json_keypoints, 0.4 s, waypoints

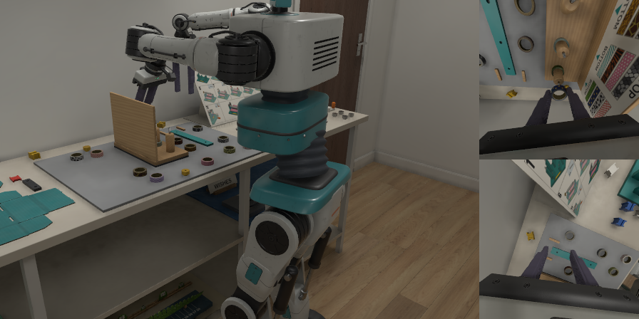R 610 -261 977, 0 0 -100, -100 -4 0, 56. L 632 -36 939, 42 2 -91, -4 100 0, 40. Base. Camera -456 1039 1359, 49 -79 -38, -85 -53 2
{"right": {"points": [610.4, -260.5, 1097.3, 648.0, -259.1, 977.3, 572.3, -262.3, 977.4]}, "left": {"points": [581.1, -38.1, 1048.0, 630.4, -5.8, 939.2, 633.0, -66.2, 939.3]}, "base": [0.0, 0.0, 0.000]}

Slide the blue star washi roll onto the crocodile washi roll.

{"right": {"points": [610.2, -259.8, 1097.3, 647.8, -258.4, 977.2, 572.2, -261.8, 977.3]}, "left": {"points": [573.8, -35.4, 1049.2, 623.2, -5.3, 940.3, 625.7, -61.6, 940.5]}, "base": [-0.2, 0.0, 0.000]}
